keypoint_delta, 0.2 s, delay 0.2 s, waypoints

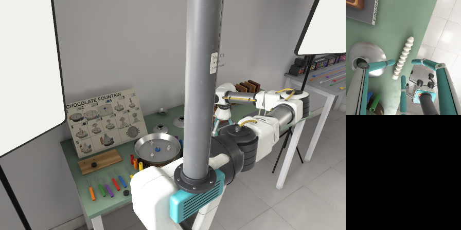R 266 829 1101, -1 100 -1, 32 0 -95, 55, tips 0 -34 200, 30 17 200, -29 17 200. Base. Camera 907, 0 52 85, 100 -1 0

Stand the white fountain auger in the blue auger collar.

R513517503495499493507500507t500500500i500500500m500500500 B500500500
